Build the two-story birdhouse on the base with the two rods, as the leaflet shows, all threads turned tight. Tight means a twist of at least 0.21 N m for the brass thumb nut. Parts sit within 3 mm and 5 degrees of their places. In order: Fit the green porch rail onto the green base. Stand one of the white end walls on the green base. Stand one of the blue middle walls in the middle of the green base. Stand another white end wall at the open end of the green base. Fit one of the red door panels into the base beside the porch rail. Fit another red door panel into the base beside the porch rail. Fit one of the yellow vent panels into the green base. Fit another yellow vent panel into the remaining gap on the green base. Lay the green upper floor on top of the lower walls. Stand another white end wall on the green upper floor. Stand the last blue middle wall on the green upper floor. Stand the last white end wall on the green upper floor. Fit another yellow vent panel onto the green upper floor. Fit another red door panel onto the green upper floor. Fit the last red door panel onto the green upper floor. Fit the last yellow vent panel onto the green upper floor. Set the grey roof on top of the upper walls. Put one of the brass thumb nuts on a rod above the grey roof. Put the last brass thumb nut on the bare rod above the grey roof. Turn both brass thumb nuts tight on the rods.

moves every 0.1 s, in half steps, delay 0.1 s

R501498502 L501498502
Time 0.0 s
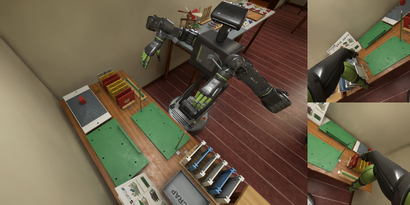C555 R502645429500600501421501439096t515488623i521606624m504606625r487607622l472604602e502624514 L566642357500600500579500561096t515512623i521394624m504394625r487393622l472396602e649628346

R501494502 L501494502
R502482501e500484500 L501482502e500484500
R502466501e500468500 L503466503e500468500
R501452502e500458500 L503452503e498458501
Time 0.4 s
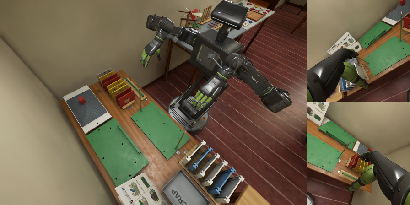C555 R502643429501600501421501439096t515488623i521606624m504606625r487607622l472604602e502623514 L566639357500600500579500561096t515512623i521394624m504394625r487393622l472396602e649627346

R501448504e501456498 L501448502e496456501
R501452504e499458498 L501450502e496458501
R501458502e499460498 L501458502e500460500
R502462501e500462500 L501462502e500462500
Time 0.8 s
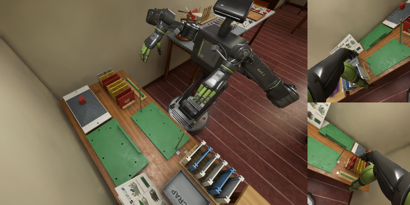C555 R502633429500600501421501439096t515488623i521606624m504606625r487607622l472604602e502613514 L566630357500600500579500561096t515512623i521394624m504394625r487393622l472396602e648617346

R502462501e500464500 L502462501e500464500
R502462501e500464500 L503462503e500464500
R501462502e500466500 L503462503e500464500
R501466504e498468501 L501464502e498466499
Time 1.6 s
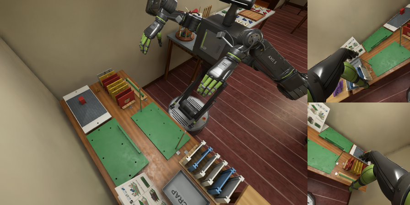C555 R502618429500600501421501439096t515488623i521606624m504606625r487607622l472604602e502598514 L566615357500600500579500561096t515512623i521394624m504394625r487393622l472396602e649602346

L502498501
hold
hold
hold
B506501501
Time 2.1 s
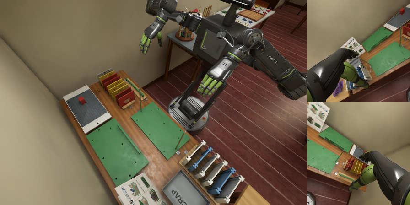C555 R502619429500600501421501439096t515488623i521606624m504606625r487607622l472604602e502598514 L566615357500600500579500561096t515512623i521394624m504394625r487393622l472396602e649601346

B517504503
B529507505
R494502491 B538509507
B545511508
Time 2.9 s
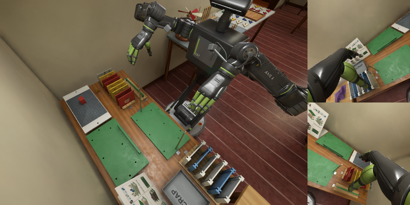C555 R486619403501600501423501437096t515488623i521606624m504606625r487607622l472604602e483598488 L551615332500600500577500564096t515512623i521394624m504394625r487393622l472396602e635601325

B529507505
B519504503
hold
hold
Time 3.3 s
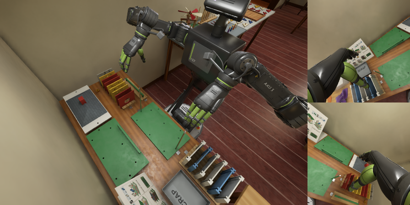C555 R479619390500600501424501435096t515488623i521606624m504606625r487607622l472604602e475597476 L546615321500600500576500565096t515512623i521394624m504394625r487393622l472396602e630601315

hold
hold
hold
hold
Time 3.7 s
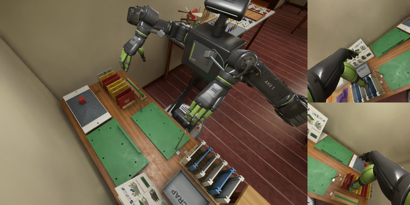C555 R480618392500600500424500435096t515488623i521606624m504606625r487607622l472604602e475597476 L547614323500600499576501565096t515512623i521394624m504394625r487393622l472396602e630601315

hold
hold
hold
hold
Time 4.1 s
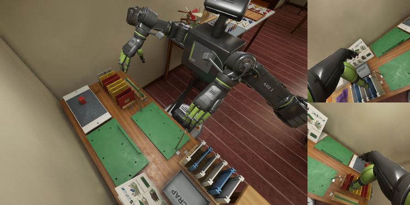C555 R479619390501600501424501435096t515488623i521606624m504606625r487607622l472604602e474597475 L545615321500600500576500565096t515512623i521394624m504394625r487393622l472396602e629601315

hold
Lr500503501
R500500500 Li501500500m501500500r500525500l501510505
Li502500500m502500500r501555484l504540505
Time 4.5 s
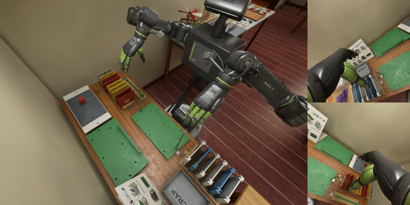C555 R479618391500600501424501435096t515488623i521606624m504606625r487607622l472604602e474597476 L546615322500600500576500565096t515512623i521394624m504394625r487393622l472396602e629601315

Li502500500r502559458l507562483
Lr502537446l506551456
Lr501512463l503524456
L501498502r501501485l500502474
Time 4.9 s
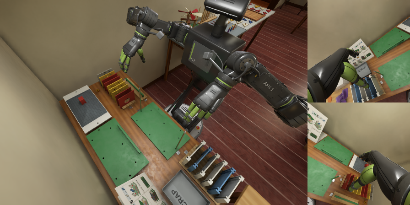C555 R479619391500600501424501435096t515488623i521606624m504606625r487607622l472604602e474598475 L546615322500600500576500565096t515512623i523394624m506394625r489459582l478459587e629601315

Lr501500496l500500494
Ll501500498
Rr500498500 Lr500500499l501500498
Ri501500500m501500500r500475500l501490505
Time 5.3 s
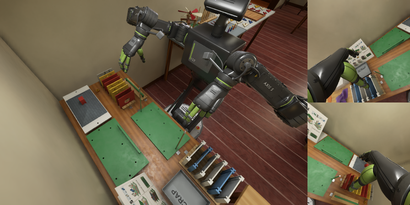C555 R479619391500600501424501435096t515488623i521606624m504606625r487607622l472604602e474598475 L546615321500600500576500565096t515512623i523394624m506394625r490460566l479462562e629601315

Ri502500500m502500500r501445484l504460505
Ri502500500r502441459l507438483
Rr502463446l506449456
Rr501488463l503476456
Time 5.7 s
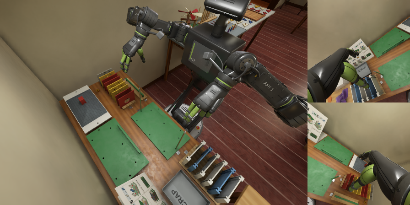C555 R479619391500600501424501435096t515488623i523605624m506606625r489545593l477549598e474597475 L546615321500600500576500565096t515512623i523394624m506394625r490460566l479461560e629601315

Rl500498474
Rr501500496l500500494
R502498506t500506501i500491501m500493500l500501497 L502500501500502500500t500494501i501509501m500507500
R501494518502498499500t500512501i500485501m500488500 L507512496498512499500t500488501i501515501m500512500
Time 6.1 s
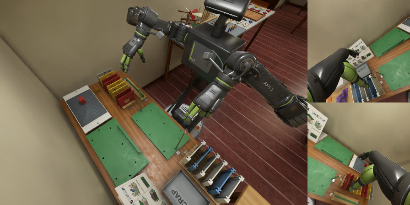C555 R479619391500600501424501435096t515488623i523605624m506606625r490540567l478538562e474597475 L546615321500600500576500565096t515512623i523395624m506394625r490460566l479461560e629601315

R499494535t500514501i501486500m500488500 L511528487495524497500t500487501i500514500m500512500
R500496562501498498500t500513500i501489500m500488500 L517556471491538496500t500487500i500511500m500512500
R501506581501498498500t500513500i500488500m500488500 L522580457486552495500t500488500i500512500m500512500
R497524582502500499500t500513500i500487500m500488500 L524592450484558496500t500487500i500513500m500512500
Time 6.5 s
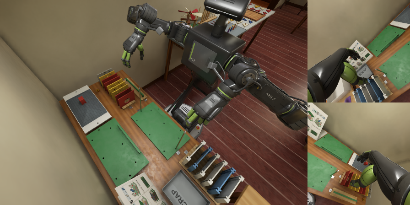C555 R479618400501600502425502434069t515504624i524587625m506590625r490540566l478539560e474599482 L548625316502600494589501546070t515496624i524413625m506410625r490460566l479461560e635607315

R489546575504500499500t500513500i500488500m501488500 L521594447485560498500t500487500i500512500m500512500
R480570565505500497500t500511500i500488500m501488500 L517600448485560500500t500489500i500512500m500512500
R475590556505502497500t500509500i500495500m500488500 L511602456485560500500t500490500i500512500m500512500
R472604549503502497500t500507500i500495500m500495500 L507606463486556502500t500491500i500505500m500512500
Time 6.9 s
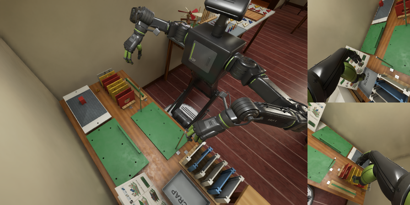C555 R476630415503600504425505434038t515519624i524571625m507575625r490540566l478539560e476606499 L552646304499599483600501503039t515481624i524429625m506425625r490460566l479461560e648617317

R470610543503500497500t500503500m500495500e523540564 L507610471486552504500t500491500i500505500m500505500e516520506
R471612541503500497500t500499500i500499500m500499500 L511612480487550505500t500497500m500505500
R476612542503500497500t500506499i499496499m500495499r500500499l501500499 L518606491487550505500t500496500
R481612544t500501500i500499500m500499500r499500500 L531596506489546505500t500494499i499504499m500505499r500500499l500499499
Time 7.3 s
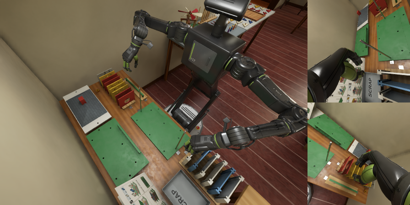C555 R470652424505600507424508435030t515524624i524568625m506569625r490540566l478539560e481616513 L553668298491597477595502469023t515473625i524435626m506434625r490460566l479461560e652622319

R486610549t500507499i500497500m500497499r500500499l500500499 L541582520489544507500t500499500i500501500m500501500r499500500
R492606558t500499500i500502500m500501500r500500501 L557566537487544507500t499500500i500499500r499500500
R499602566 L569554550488542509500t500501500r500500501l500500501
R504598571497500503500i500502500 L565540549490532509500
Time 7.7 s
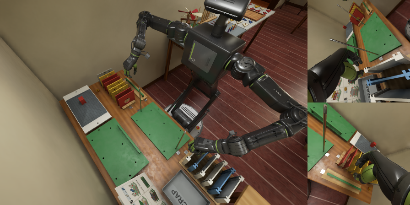C555 R466676434506600508425510435023t515528624i524566625m506567625r490540566l478539559e488622524 L561687302478594474579502439018t515470624i524437625m506437625r490460566l479461559e658625322

R507594573495500505500 L550528541493524506500
R504590563493500506500l501500500 L530518527497516503500
R500586548491502506500 L516512512499508502500
R492580525491502506500 L507506504r500500499
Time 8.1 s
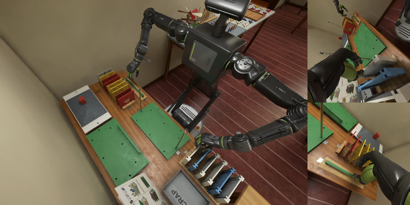C555 R467700450502600504424504435027t515526624i524568625m506568625r490540567l479539559e497621534 L572694311468591474566502425019t515470624i524436625m506436625r490460567l479461560e666623327

R488574509493500504500 L502502501
R492558500r500500499
R495538497
R498520499499500502500
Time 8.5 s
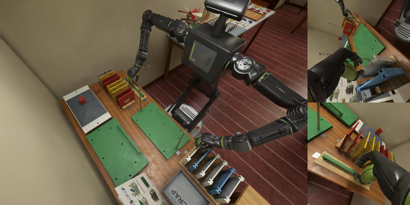C555 R466714452500600500424500435027t515526624i524568625m506568625r490540567l479539559e495624533 L573695311468591475565502424019t515470624i524436625m506436625r490460566l479461560e667623327

R500508500 L502498501
hold
R500498500
hold
hold
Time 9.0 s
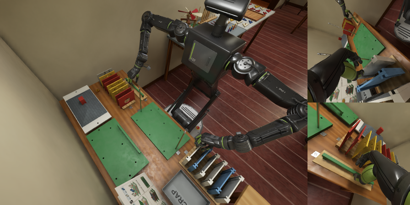C555 R465717452499600499424499435027t515526624i524568625m506568625r490540566l479539559e494625531 L573695311468591475565502424019t515470624i524436625m506436625r490460566l479461560e667623327

hold
hold
hold
R501496502 L502496501
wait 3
R500508500
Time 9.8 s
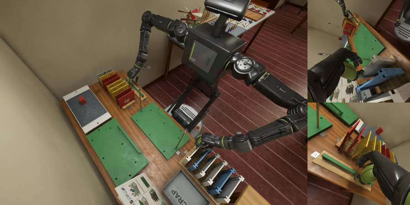C555 R465717452499600499424499435027t515526624i524568625m506568625r490540566l479539559e494625531 L573694311468591475565502424019t515470624i524436625m506436625r490460566l479461560e667622327

R498520501499502498500
R498530501
R498536501
R502536499
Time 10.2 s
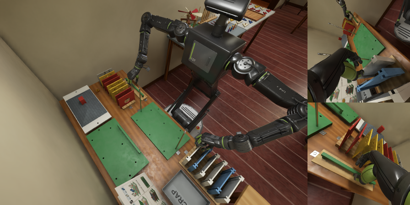C555 R465720452500600499424499436027t515526624i524568625m506568625r490540566l479539559e493627530 L573694311468591475565502424019t515470624i524436625m506436625r490460566l479461560e667622327

R501530502
R501520502
R501508502
Re494496493
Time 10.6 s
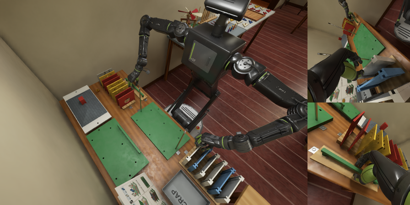C555 R465728452500600499424499436027t515526624i524568625m506568625r490540566l479539559e491630527 L573695311468591475565502424019t515470624i524436625m506436625r490460566l479461560e667622327

hold
R500498500
hold
Rt500504500i500496500m500496500
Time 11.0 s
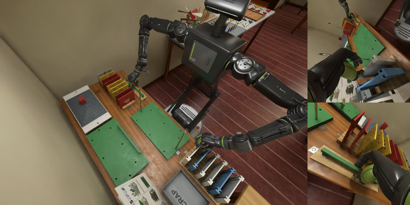C555 R465728452500600499424499436027t515526624i524568625m506568625r490540566l479539559e490629526 L573695311468591475565502424019t515470624i524436625m506436625r490460566l479461560e667622327

hold
Ri500496500m500496500
Rt500503500i500496500m500496500
Rt500503500i500496500m500496500
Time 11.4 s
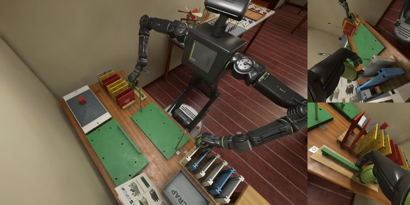C555 R465728452500600499424499436021t515529624i524565625m506565625r490540566l479539559e490630526 L573695311468591475565502424019t515470624i524436625m506436625r490460566l479461560e667622327

Rt500503500i500495500m500496500
Rt500503500i500495500m500496500
Rt500503500i500495500m500495500
Rt500503500i500495500m500495500
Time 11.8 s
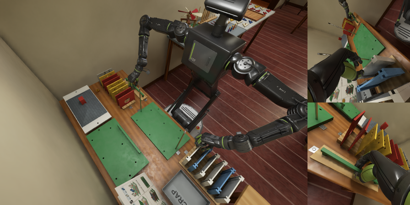C555 R465728452500600499424499435012t515532624i524559625m506559625r490540566l479539559e490630526 L573695311468591475565502424019t515470624i524436625m506436625r490460566l479461560e667622327

Rt500501500i500499500m500499500
Rt500507498i499498499m500498499r500500499l500500499
Rt501513496i499496498m499496498r500500497l500500497
Rt501514495i499494497m499495497
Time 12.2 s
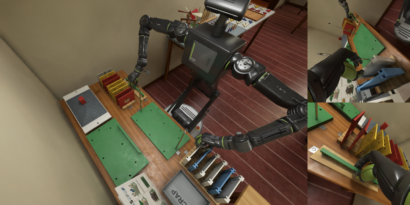C555 R465728452500600499424499435010t515532625i524557626m507557626r490540566l479539559e490629527 L573695311468591475565502424019t515470624i524436625m506436625r490460566l479461560e667622327

Rt501514495i499492497m499493496r500500497l501500497
Rt501513496r500500497
Rl500501498
Rm500493497r500500497l500500498
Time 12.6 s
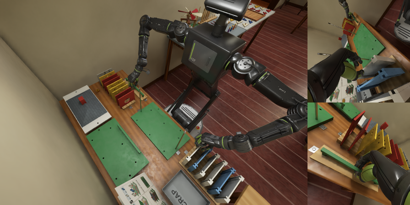C555 R465728452500600499424499436007t515535624i524557625m506557625r490540562l479539555e490630526 L573695311468591475565502424019t515470624i524436625m506436625r490460566l479461560e667622327

R502496499
R502482499r500500497l500501498
R502468499
R502464501
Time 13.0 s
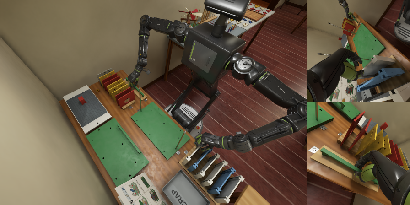C555 R465728452500600499424499435007t515534624i524557625m506557625r491540559l479540553e491629527 L573695311468591475565502424019t515470624i524436625m506436625r490460566l479461560e667622327

R505468497r499501499l500501499
R519480478
R537490459
R559496433t502514496r500501499
